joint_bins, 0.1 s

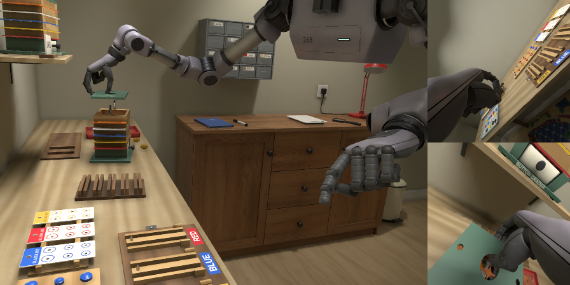R joints 21 45 90 30 -78 26, 544 -581 240, 0 0 -100, 89 -45 0, 31, tips 15 23 124, 22 68 126, 5 69 125, -12 42 56, -28 40 51. L joints -15 28 124 2 -48 3, 472 387 185, 43 30 -86, -90 26 -36, 0, tips 32 -78 94, 26 -110 121, 5 -40 64, -11 -38 59, -27 -36 54. Torso joints 579. Base. Camera 927 622 396, -58 -77 -26, -81 59 5

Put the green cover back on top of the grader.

124 130 125 130 134 129 43 128 128 128 128 128 128 128 128 128 128 128 128 128 128 128 128 127 128 128 128 128 0 128 128 128 128 128 128 128 128 128 128 128 128 128 128 128 128 128 128 128
